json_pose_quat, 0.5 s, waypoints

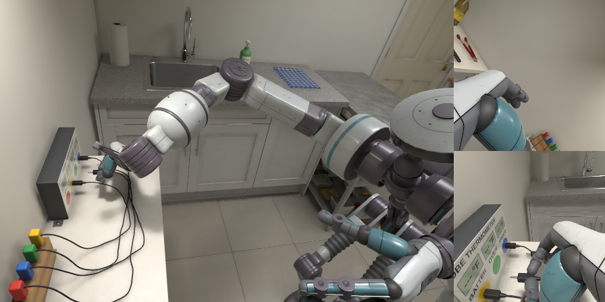R 884 -536 976, 51 -27 -81, -47 -88 0, 0, tips 23 43 133, 27 70 136, 9 56 78. L 685 84 1252, 51 -83 -21, -85 -53 5, 119, tips 21 14 152, 30 -130 154, 6 -130 154. Base. Camera 987 185 1612, -51 -62 -60, -83 54 14
{"right": {"position": [0.884, -0.536, 0.976], "rotation": [0.074, 0.924, -0.231, 0.296], "gripper": 0.000, "thumb": [0.023, 0.043, 0.133], "index": [0.027, 0.070, 0.136], "middle": [0.009, 0.056, 0.078]}, "left": {"position": [0.685, 0.084, 1.252], "rotation": [0.322, 0.688, -0.363, 0.539], "gripper": 0.119, "thumb": [0.021, 0.014, 0.152], "index": [0.030, -0.130, 0.154], "middle": [0.006, -0.130, 0.154]}, "base": [0.000, 0.000, 0.000]}

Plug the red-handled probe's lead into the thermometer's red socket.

{"right": {"position": [0.929, -0.474, 0.963], "rotation": [0.077, 0.925, -0.230, 0.291], "thumb": [0.025, 0.052, 0.130], "index": [0.029, 0.061, 0.132], "middle": [0.009, 0.056, 0.079]}, "left": {"position": [0.686, 0.085, 1.252]}}
